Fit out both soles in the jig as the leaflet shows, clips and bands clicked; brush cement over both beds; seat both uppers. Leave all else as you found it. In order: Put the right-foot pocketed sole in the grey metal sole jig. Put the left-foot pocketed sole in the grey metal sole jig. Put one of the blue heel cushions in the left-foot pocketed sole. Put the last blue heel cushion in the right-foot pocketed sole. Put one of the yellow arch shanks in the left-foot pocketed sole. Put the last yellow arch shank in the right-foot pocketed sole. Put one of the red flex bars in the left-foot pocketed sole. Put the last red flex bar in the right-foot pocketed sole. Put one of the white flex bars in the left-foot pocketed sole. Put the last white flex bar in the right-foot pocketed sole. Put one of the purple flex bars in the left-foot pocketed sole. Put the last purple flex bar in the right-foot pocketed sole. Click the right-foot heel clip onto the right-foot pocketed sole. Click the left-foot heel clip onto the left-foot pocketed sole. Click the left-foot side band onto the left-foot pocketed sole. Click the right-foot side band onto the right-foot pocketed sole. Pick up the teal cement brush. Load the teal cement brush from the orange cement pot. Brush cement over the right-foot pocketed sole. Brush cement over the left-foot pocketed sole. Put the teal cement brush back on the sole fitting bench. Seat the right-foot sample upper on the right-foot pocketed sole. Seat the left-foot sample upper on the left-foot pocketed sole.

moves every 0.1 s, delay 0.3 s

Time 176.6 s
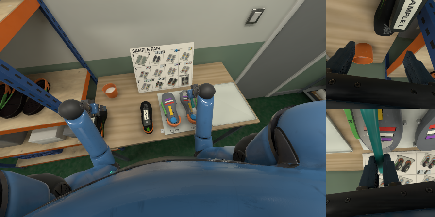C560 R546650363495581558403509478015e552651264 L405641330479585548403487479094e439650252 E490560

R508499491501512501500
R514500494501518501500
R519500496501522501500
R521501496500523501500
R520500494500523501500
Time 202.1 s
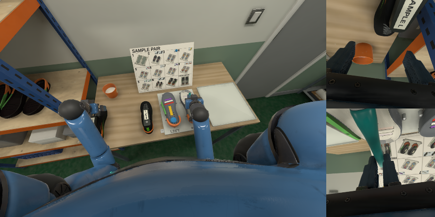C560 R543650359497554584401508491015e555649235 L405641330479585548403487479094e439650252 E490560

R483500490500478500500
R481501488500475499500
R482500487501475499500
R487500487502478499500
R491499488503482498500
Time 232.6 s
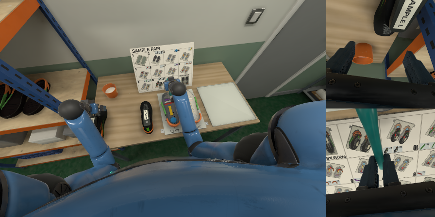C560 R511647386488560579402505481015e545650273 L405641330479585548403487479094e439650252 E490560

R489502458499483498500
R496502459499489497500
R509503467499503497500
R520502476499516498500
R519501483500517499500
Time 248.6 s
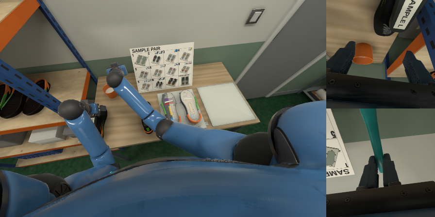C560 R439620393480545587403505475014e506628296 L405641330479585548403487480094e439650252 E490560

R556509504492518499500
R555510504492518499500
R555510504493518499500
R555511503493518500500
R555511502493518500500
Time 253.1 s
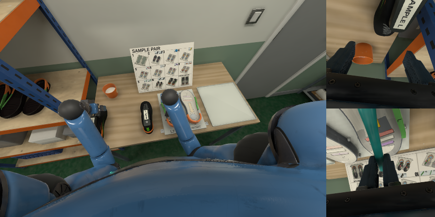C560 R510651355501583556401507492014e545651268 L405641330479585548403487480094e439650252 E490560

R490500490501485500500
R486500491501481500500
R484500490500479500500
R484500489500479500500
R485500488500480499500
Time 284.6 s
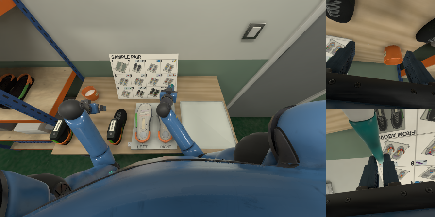C560 R514642372521535591402506520014e547651260 L404641330478585548403487479094e438650252 E490560

hold
hold
hold
hold
hold
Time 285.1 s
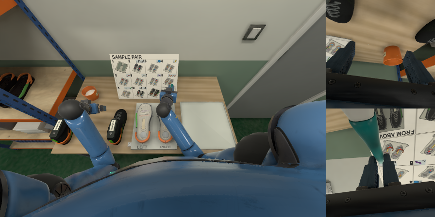C560 R514642373521534592402507520014e549651261 L405641330479585548403487479094e439650252 E490560

hold
hold
hold
hold
hold
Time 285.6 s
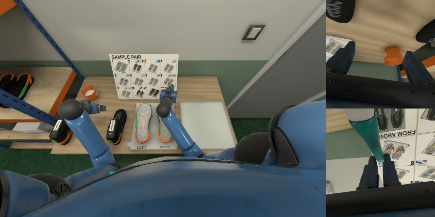C560 R514642373521534592402507520014e549651261 L405641330479585548403487479094e439650252 E490560

R506487501498502501500
R515477504495504501500
R530484508489509503500
R545498512484514506500
R551506513482516507500
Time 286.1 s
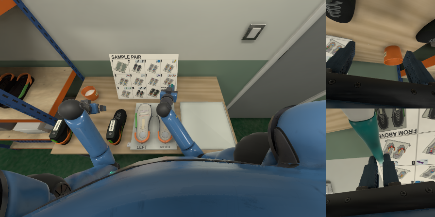C560 R516638373523537590403506522014e547651264 L405641330479585548403487479094e439650252 E490560

R551509513482516508500
R550510512482516509500
R549511511483515510500
R548512511484515511500
R547512511485516512500
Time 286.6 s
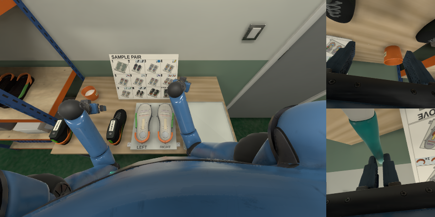C560 R541639380537565567411505545014e543647282 L405641330479585548403487480094e439650252 E490560

R546513512486516512500
R546514512487515513500
R545514511488514514500
R544514512489514515500
R544516512490515515500
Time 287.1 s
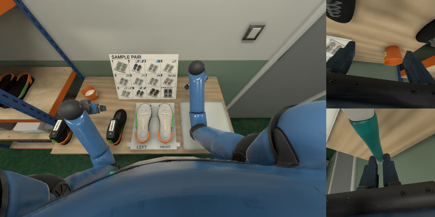C560 R568647387534588533427504568014e552639303 L405641330479585548403487480094e439650252 E490560

R543517512491515515500
R540519512492514515500
R536521511493512514500
R524522508496508510500
R511521504499504505500
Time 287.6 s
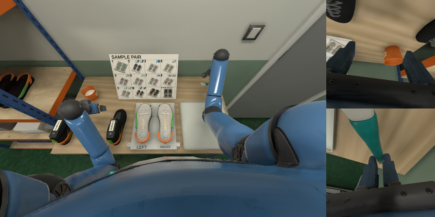C560 R592656393512599506448501585014e569624318 L405641330479585548403487480094e439650252 E490560

R503517502501502501500
R499512500
R499510499
R500510500
R500511500
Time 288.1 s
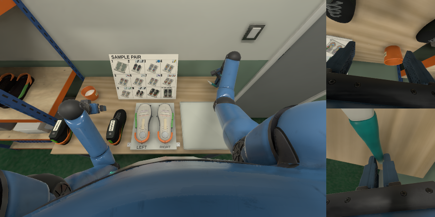C560 R601667396500600500458500591014e575619321 L405641330479585548403487480094e439650252 E490560

R500512500
R500513500
R500511500
R500506500
hold
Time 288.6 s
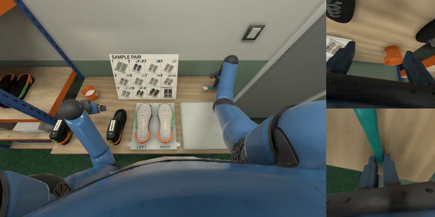C560 R601673396500600500458500591015e575620321 L405641330479585548403487479094e439650252 E490560

hold
hold
hold
hold
R500500500
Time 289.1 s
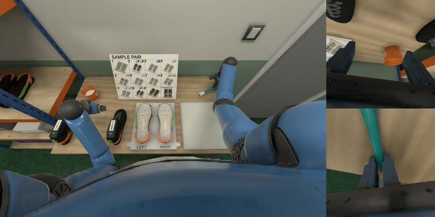C560 R601674397500600500458500591014e575620321 L405641330479585548403487479094e439650252 E490560

hold
hold
hold
hold
hold
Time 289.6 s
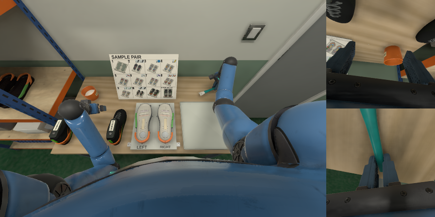C560 R601674396500600500458500591014e575620321 L405641330479585548403487480094e439650252 E490560

hold
hold
R500500500500500500516
hold
hold
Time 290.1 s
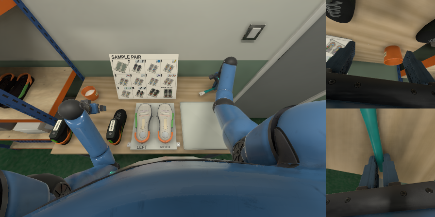C560 R601674396500600500458500591014e575620321 L405641330479585548403487479094e439650252 E490560

hold
hold
hold
R500498500
R499492499
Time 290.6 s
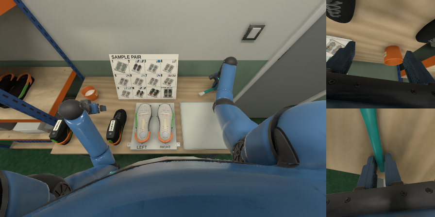C560 R601674396500600500458500591030e575620321 L405641330479585548403487479094e439650252 E490560

R499487499
R499485500
R500486500
R500492500
hold
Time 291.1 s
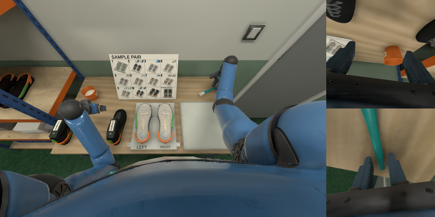C560 R601670396500600500458500591030e575620321 L405641330479585548403487479094e439650252 E490560

hold
R500499500
R500496500e500496501 L500496500e500497500
R500491500e500490501 L500491500e500491500
R500485500e500485501 L500486499e500485499
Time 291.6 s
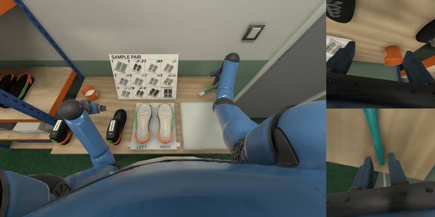C560 R601668396500600500458500591030e575620321 L405641330479585548403487479094e439650252 E490560

R500480500e500481501 L500481499e500482500
R500476499e500479501 L500476499e499479503
R500474499e501478501 L500474500e498478505
R500477500e501478501 L500477500e499479502
R500479500e500479501 L500479500e500480500
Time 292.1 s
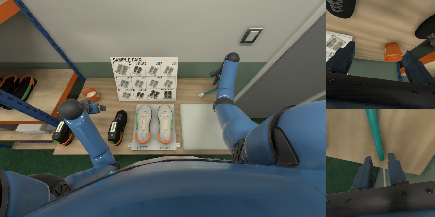C560 R601667396500600500458500591030e575618321 L405641330479585548403487479094e439649253 E490560

R500480500e500479500 L500480500e500480500
R500479500e500479500 L500479500e500480500
R500479499e500479500 L500479500e500480500
R500479499e500479500 L500479500e500479500
R500479500e500479500 L500479500e500479500
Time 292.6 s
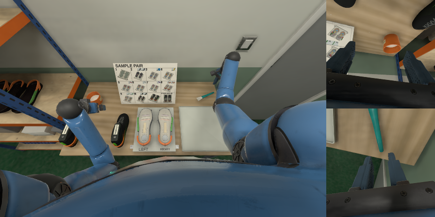C560 R601666396500600500458500591030e575618322 L405640330479585548403487480094e439648253 E490560

R500479500e500479501 L500479500e500480500
R500480500e500479501 L500479500e500480500
R500480500e500479500 L500480499e500480499
R500480500e500479500 L500480499e500480499
R500479499e500479500 L500479500e500480500
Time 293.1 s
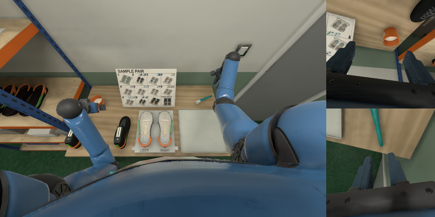C560 R601666396500600500458500591030e575618322 L405639330479585548403487479094e439648254 E490560

R500478499e500479500 L500479500e500479501
R500479500e500479500 L500480500e500480500
R500483500e500480500 L500483500e501481497
R500488500e500482500 L500488500e502483494
R500494499e500490500 L500494499e502490496
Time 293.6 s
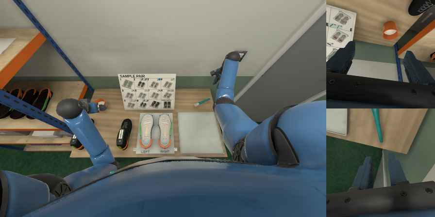C560 R601666396500600500458500591030e575618322 L405640330479585548403487479094e439649254 E490560

L500498499
R500500500
hold
hold
L502501499500500500466
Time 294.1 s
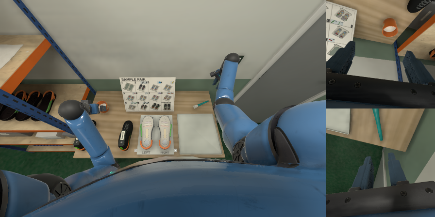C560 R601668396500600500458500591030e575620321 L405641330479585548403487480094e439650252 E490560

L511509493498502498500
L522518487495505497500
L528528483492506496500
L529536482490506494500
L527541483489505494500
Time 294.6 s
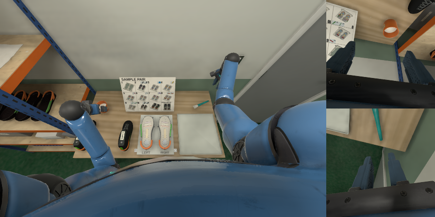C560 R601668396500600500458500591030e575620321 L408644328481587546402489482094e442651248 E490560

L524543485488505494500
L520544487490504495500
L517545489492504496500
L514546490494503497500
L512546492496502498500
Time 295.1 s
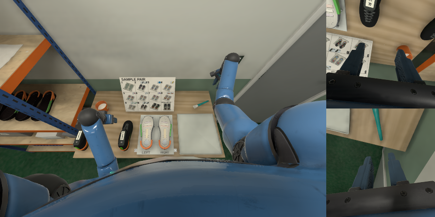C560 R601668396500600500458500591030e575620321 L423666319494595530400496494060e446652236 E490560

L508539495498502499500
L504529497499501499500
L501516498
L500505500500500500500
hold
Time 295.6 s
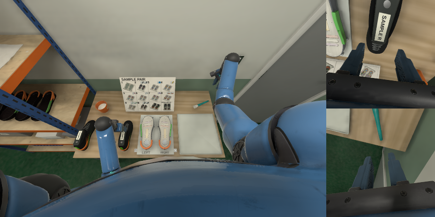C560 R601668396500600500458500591030e575620321 L429690315499598521400500499060e448651227 E490560

hold
hold
hold
L501508499
L501516499
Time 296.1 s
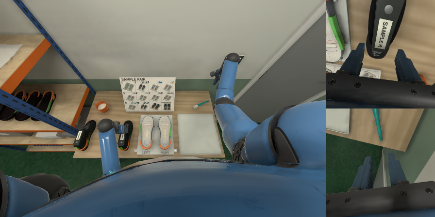C560 R601668396500600500458500591030e575620321 L430692315500598521400500499060e449651227 E490560

L501518499
L501515499
L500508499
L500502500
hold
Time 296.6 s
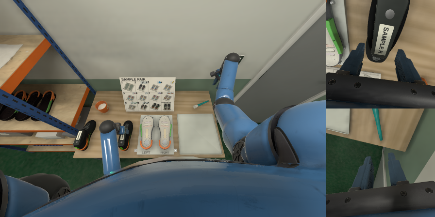C560 R601668396500600500458500591030e575620321 L430699315500598521400500499060e449651225 E490560

L500500500500500500460
L500500500500500500460
L500499500500500500460
L500499500500500500460
L500500500500500500460
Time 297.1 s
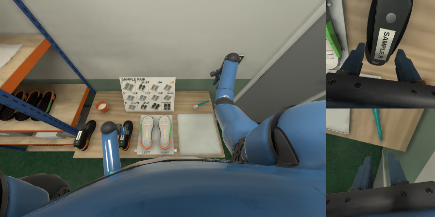C560 R601668396500600500458500591030e575620321 L430700315500598521400500499060e449651225 E490560

L500500500
hold
hold
hold
hold
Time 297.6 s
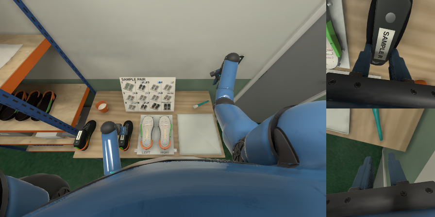C560 R601667396500600500458500591030e575620321 L430700315500598521400500499036e449651226 E490560

L507487500
L515475501
L524469503
L532469503501501500500
L537472503
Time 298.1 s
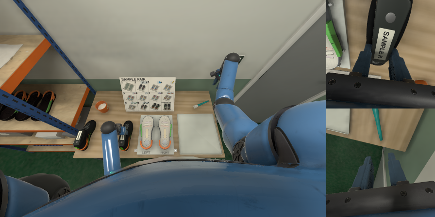C560 R601667396500600500458500591030e575620321 L432697315500598520400500498036e449651225 E490560

L539476503
L540483503
L542490504
L543494504
L544495504
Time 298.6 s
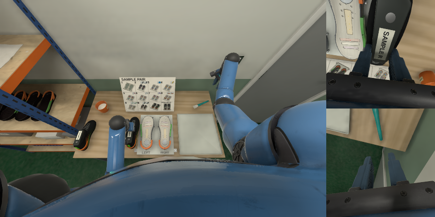C560 R601667396500600500458500591030e575620321 L451684316499598521400499499036e446651229 E490560

L544496503
L544496503
L544496503
L544496504
L544497504
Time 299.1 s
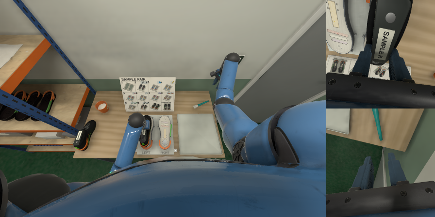C560 R601668396500600500458500591030e575620321 L474682318499598521400499499036e447652237 E490560

L543498503
L538501503
L530504502
L517503501
hold
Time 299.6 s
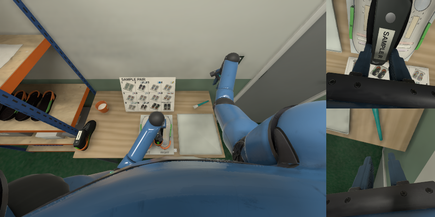C560 R601668396500600500458500591030e575620321 L498682320499598521400499499036e455651247 E490560

hold
hold
hold
hold
L501500498
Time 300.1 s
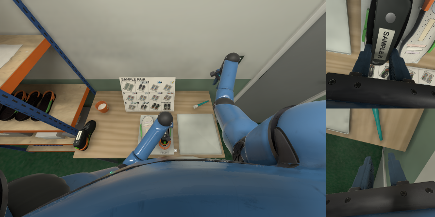C560 R601668396500600500458500591030e575620321 L504684321500598521400500499036e456650249 E490560

L501504497500501500500
L500507497
L499508498
L500508499
L500508499
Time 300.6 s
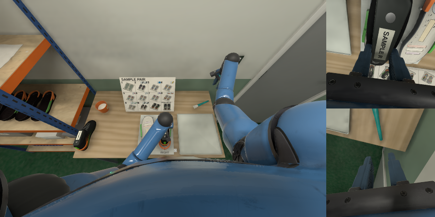C560 R601668396500600500458500591030e575620321 L504686321500598521400500500036e456650248 E490560

L500508499
L500507499
L500503499
hold
hold
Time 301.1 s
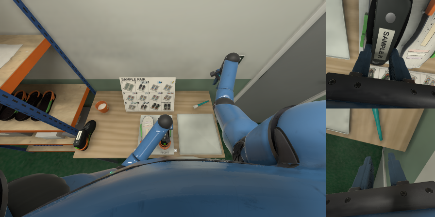C560 R601668396500600500458500591030e575620321 L504692321500598521400500500036e455650247 E490560

hold
hold
L500498500500500500500
hold
hold
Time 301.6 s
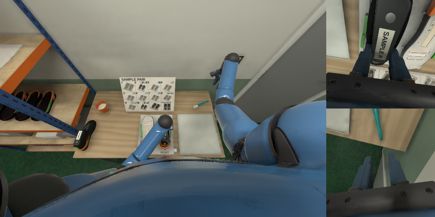C560 R601668396500600500458500591030e575620321 L504692321500598521400500500036e455651247 E490560

hold
hold
L500498499
hold
hold
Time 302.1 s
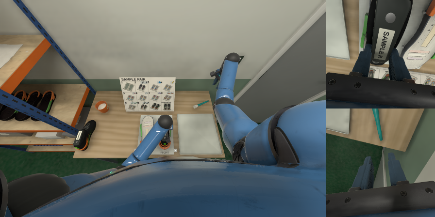C560 R601668396500600500458500591030e575620321 L504692321500598521400500500036e455651247 E490560

hold
L500500500500500500519
hold
hold
hold
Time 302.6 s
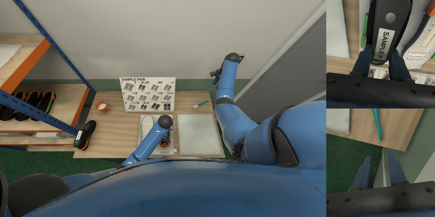C560 R601668396500600500458500591030e575620321 L504692320500598521400500500036e455650247 E490560

hold
hold
L497495499500500500505
L491484498
L481479498
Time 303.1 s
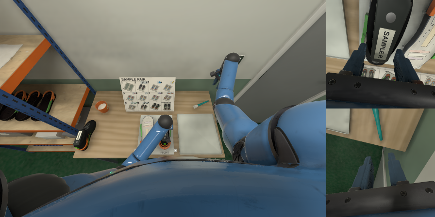C560 R601668396500600500458500591030e575620321 L504692321500598521400500500055e455650247 E490560

L465484499
L452490499
L447494498
L446496497
L446498498
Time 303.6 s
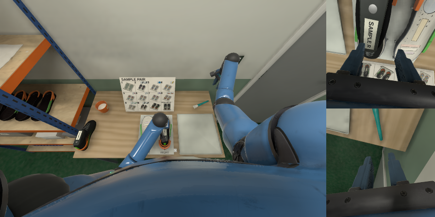C560 R601668396500600500458500591030e575620321 L492684320500598521400500500060e450651243 E490560

L447499498
L447499498
L447499498
L447500499
L446501499
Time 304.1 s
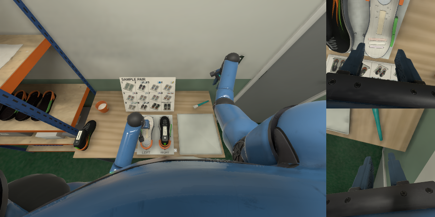C560 R601667396500600500458500591030e575620321 L463682319501598521400501500060e446652232 E490560

L446501498
L446501498
L447502498
L446502498
L446503499
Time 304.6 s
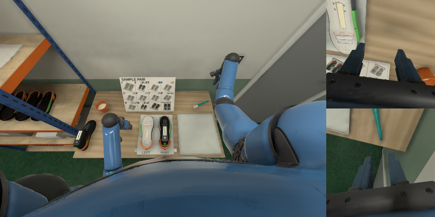C560 R601668396500600500458500591030e575620321 L434682318501598521400501500060e447652232 E490560

L446503499
L446503499
L446504499
L446504499
L446504498
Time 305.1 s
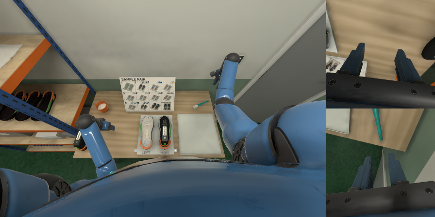C560 R601668396500600500458500591030e575620321 L404684317501598521400501500060e443651241 E490560

L446505498
L446507499
L447508499
L450509499
L459511499
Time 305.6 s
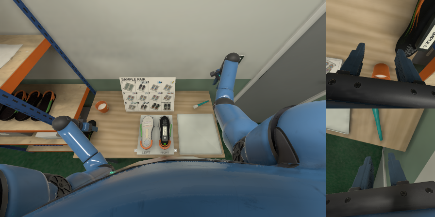C560 R601668396500600500458500591030e575620321 L375686315501598521400501500060e429649251 E490560

L472511499
L487506499
hold
hold
hold
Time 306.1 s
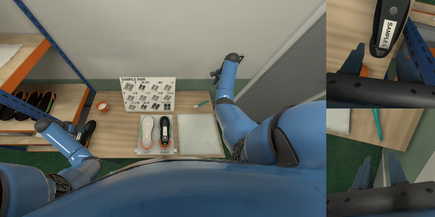C560 R601667396500600500458500591030e575620321 L354692315501598521400501500060e418645256 E490560

L500509501
L500518501499499501500
L500520501
L500516500
L501509500
